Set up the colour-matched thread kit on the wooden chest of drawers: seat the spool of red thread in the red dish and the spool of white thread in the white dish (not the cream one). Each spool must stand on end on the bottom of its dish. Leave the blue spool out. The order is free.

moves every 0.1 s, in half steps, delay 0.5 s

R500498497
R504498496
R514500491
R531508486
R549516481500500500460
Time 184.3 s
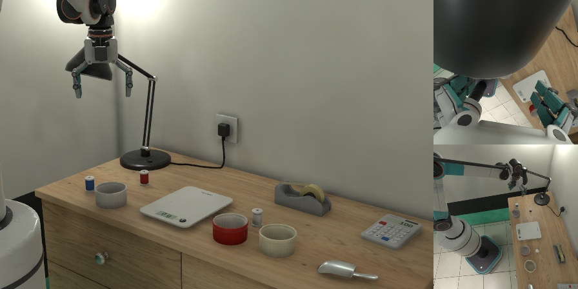C519 R426603656500600500599500515120e399489551

R564532487500500500460
R571554497500500500460
R565570514500500500463
R551578528
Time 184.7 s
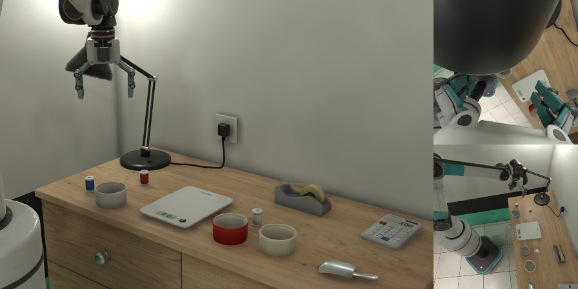C519 R430604654500600500599500515120e400489551

R535582538
R523582542
R513584544
R506586545
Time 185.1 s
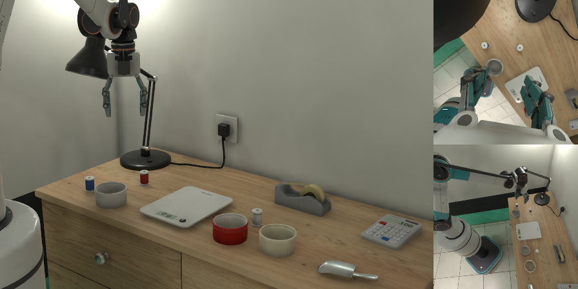C519 R444616654500600500599501516078e407495558

R502578541501500499500
R499568533
R497550523
R499530513
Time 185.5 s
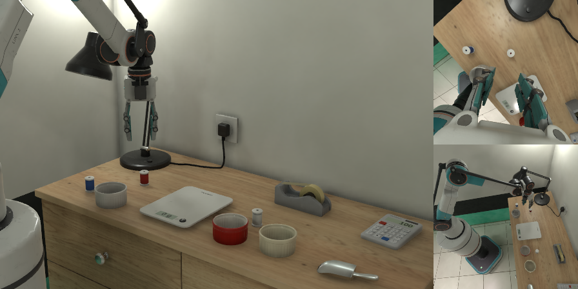C519 R451635664500600499599500516054e414509573

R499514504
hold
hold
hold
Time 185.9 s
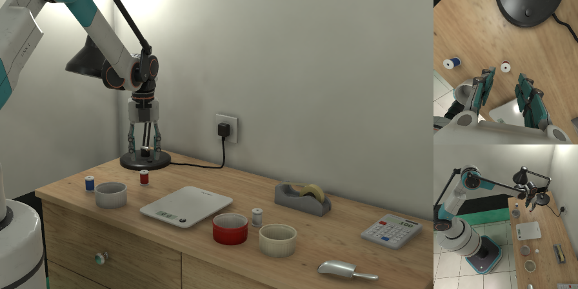C519 R451652672500600499599500516054e417521583

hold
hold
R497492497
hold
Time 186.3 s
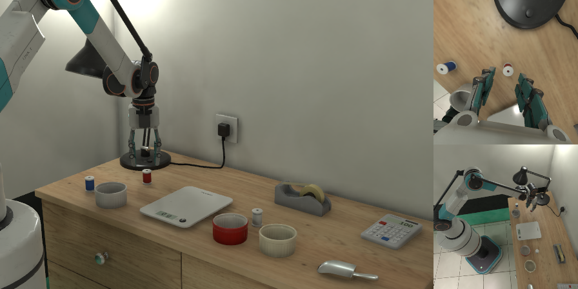C519 R451653673500600500599500516054e417523584

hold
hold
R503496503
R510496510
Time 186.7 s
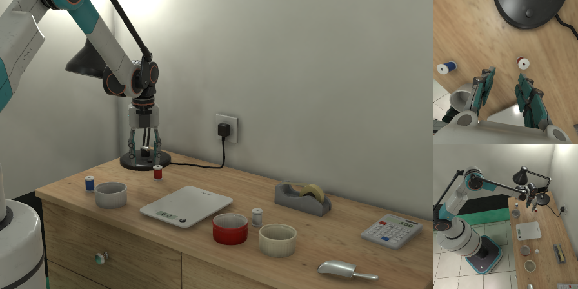C519 R451653673500600500599500516054e417523584

R518494521
R526494531
R527494535
R526494534
R518498524
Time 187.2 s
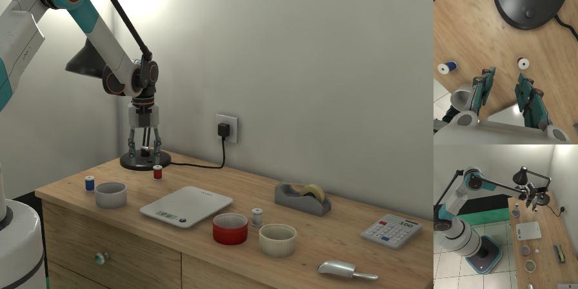C519 R451653674500600500599500516054e417523584

R509504511
hold
R499498499
hold
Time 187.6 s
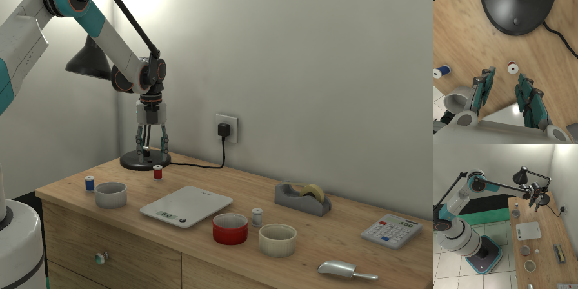C519 R457652681500600499599500516054e420530587

hold
R499506499
R499518499
R497526500
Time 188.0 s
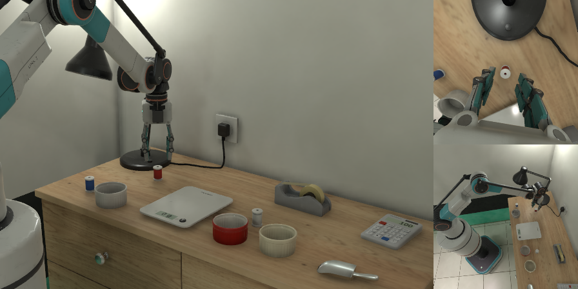C519 R459653683500600500599500516054e421532588

R496530499
R497526497
R499520499
R499512499
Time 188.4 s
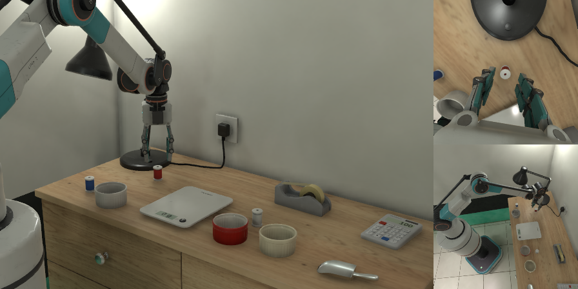C519 R459656684500600500599500516054e421533589

R499506499
hold
hold
R499496496500500500464
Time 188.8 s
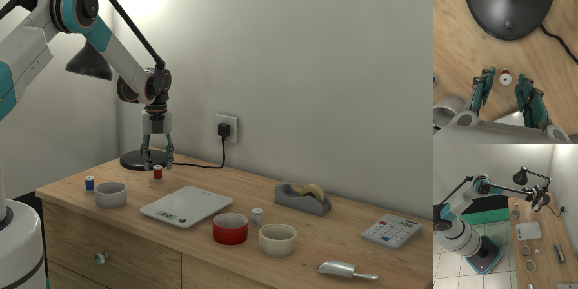C519 R459662684500600500599500516054e422537591

hold
hold
hold
hold
hold
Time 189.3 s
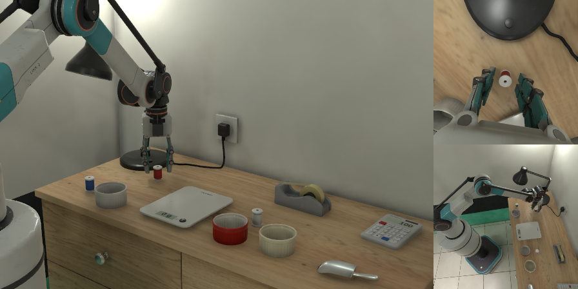C519 R459663684500600500599500516054e422538591

hold
hold
R499486499500500500490
R499474499
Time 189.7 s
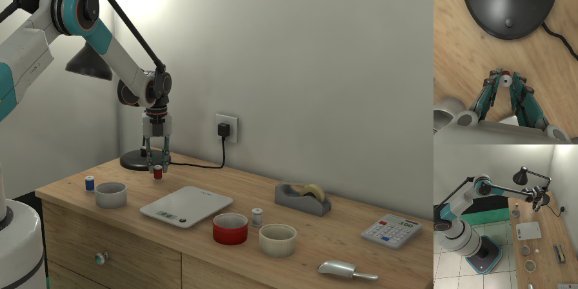C519 R459663684500600500599500516025e422538591

R501466490
R510464479
R524466456
R537470432
R546472416
R549474408
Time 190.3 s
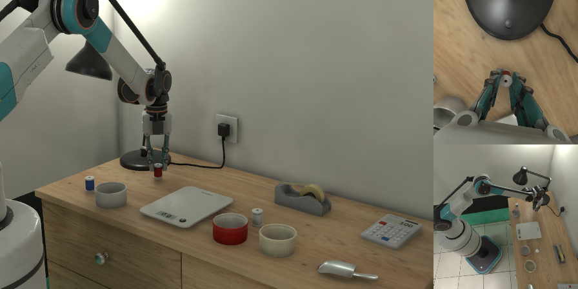C519 R459659683500600499599500516025e421535590

R552478405
R552480405
R552482405
R553482404
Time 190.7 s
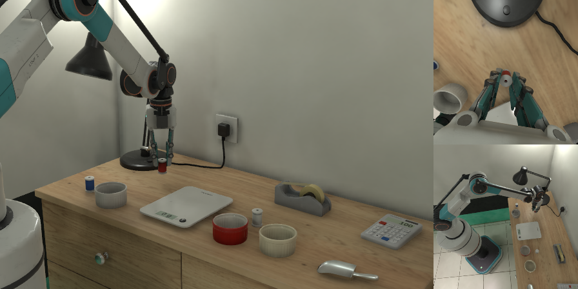C519 R466653672500600500599500516025e425525582

R553484404
R552486402
R552486402
R553486404
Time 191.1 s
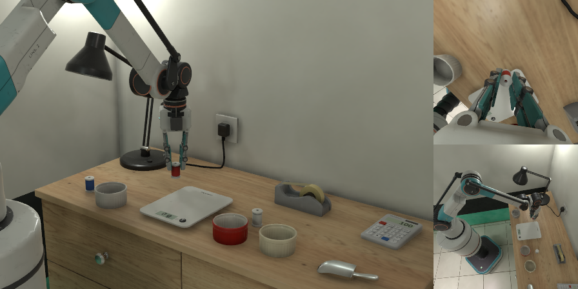C519 R478649652500600500599500516025e430515572

R553488404
R553490404
R553492404
R552496405
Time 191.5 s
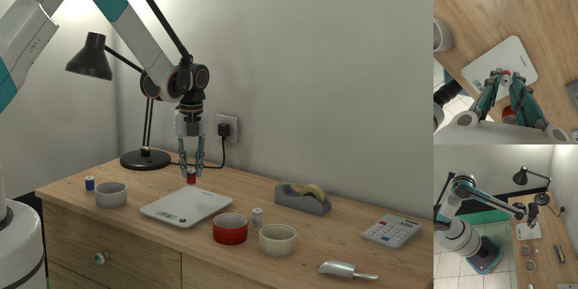C519 R490647630500600500599500516025e435509561

R546500414
R538504428
R525506452
R513508473
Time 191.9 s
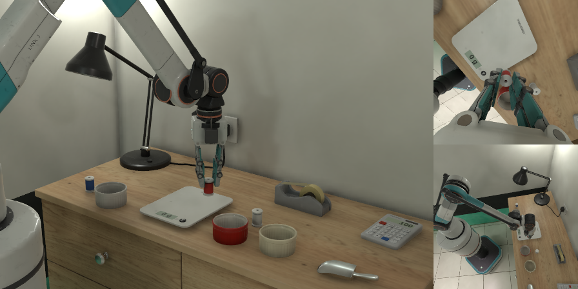C519 R502645609500600500599500516025e440505551

R504504487
hold
R499498499501500499500
hold
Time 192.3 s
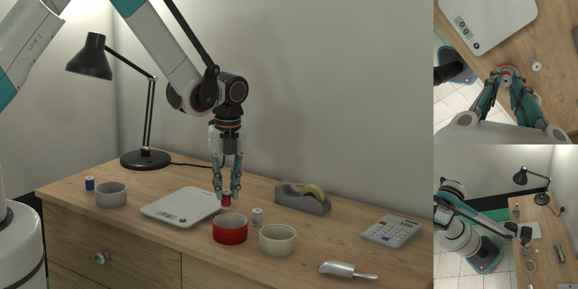C519 R512646592500600500599500516025e445505544

hold
R497506497
R497520497
R497532497
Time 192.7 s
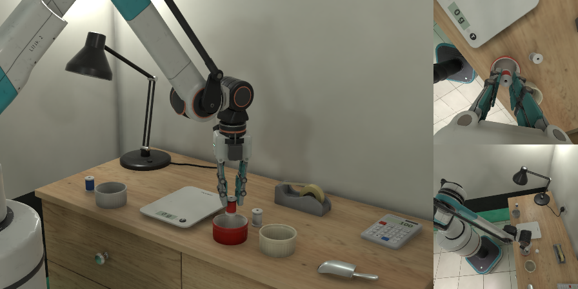C519 R513647590500600499599500516025e445506544

R497538497
R497536497
R500530497
R500520497
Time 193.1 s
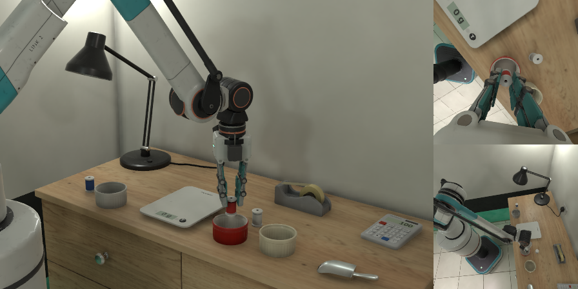C519 R513649590500600500599500516025e447507545

R499512499
R497506497
R499502499
R499500499
